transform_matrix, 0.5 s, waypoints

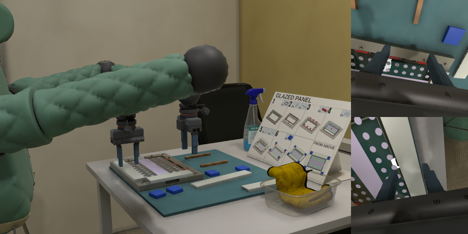R 497 133 69, 0 0 -100, -100 -8 0, 47. L 732 140 91, 0 0 -100, 12 -99 0, 70. Camera 234 -1225 476, 31 94 -18, 95 -32 -3
right matrix: 0.079 -0.997 0.001 0.497 -0.997 -0.079 0.000 0.133 0.000 -0.001 -1.000 0.069; gripper: 0.047
left matrix: 0.993 0.121 -0.003 0.732 0.121 -0.993 0.002 0.140 -0.002 -0.003 -1.000 0.091; gripper: 0.070

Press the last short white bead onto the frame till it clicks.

right matrix: -0.434 -0.901 0.001 0.507 -0.901 0.434 0.001 0.042 -0.002 0.000 -1.000 0.086; gripper: 0.056
left matrix: 0.994 0.113 0.000 0.809 0.113 -0.994 -0.002 0.034 0.000 0.002 -1.000 0.086
